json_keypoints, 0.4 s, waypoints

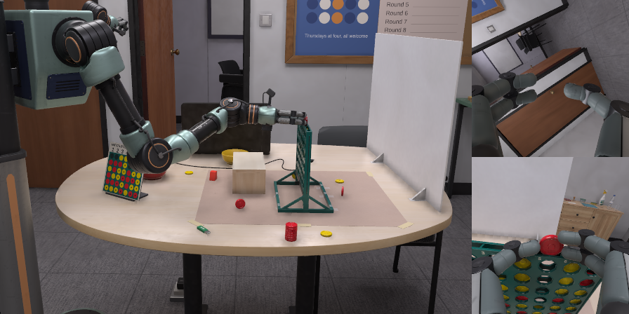R 638 -488 271, 65 -76 -8, -73 -65 21, 23, tips 0 -21 130, 12 17 130, -12 21 132. L 603 462 487, 76 50 -42, -57 19 -80, 32, tips 0 25 130, 12 -24 131, -12 -24 131. Base. Camera -554 -1341 570, 69 67 -28, 70 -72 0
{"right": {"points": [559.8, -397.5, 280.0, 653.4, -474.4, 266.1, 622.1, -502.2, 275.2], "thumb": [0.0, -21.0, 129.7], "index": [11.5, 16.6, 130.0], "middle": [-11.5, 21.1, 132.0]}, "left": {"points": [512.0, 401.4, 537.5, 588.1, 466.7, 466.8, 617.4, 457.0, 508.2], "thumb": [0.0, 24.9, 129.7], "index": [11.5, -23.8, 130.7], "middle": [-11.5, -23.9, 131.0]}, "base": [0.0, 0.0, 0.000]}

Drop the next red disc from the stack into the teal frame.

{"right": {"points": [548.6, -392.1, 293.7, 644.3, -466.7, 274.9, 605.8, -500.5, 286.0], "thumb": [0.0, -25.1, 129.8], "index": [11.5, 22.8, 130.0], "middle": [-11.5, 24.6, 131.4]}, "left": {"points": [512.0, 401.5, 537.3, 588.2, 466.9, 466.7, 617.5, 457.1, 508.0], "thumb": [0.0, 25.6, 129.0], "index": [11.5, -23.2, 130.6], "middle": [-11.5, -23.6, 130.9]}, "base": [0.1, 0.2, 0.000]}
